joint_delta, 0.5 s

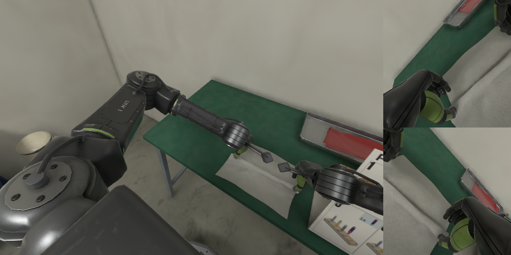R joints 94 31 -121 107 40 -57 90, 505 -105 42, 2 -6 -100, 99 15 1, 34, tips 15 22 124, 21 71 125, 4 71 125, -13 72 121, -28 73 109. L joints 83 35 -107 108 38 -67 83, 502 111 44, 1 7 -100, -100 10 0, 34, tips 15 -22 125, 21 -71 125, 4 -71 125, -13 -72 122, -28 -74 109. Torso joints 464. Base. Camera 89 48 583, 55 41 -73, 60 -80 0

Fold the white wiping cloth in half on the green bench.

R487496500496486498508489t501509498i500494499m500495499r500497500l500497500 L489500497497486504506490t501492498i500505500m500504500r500503500l501503500 B500500500
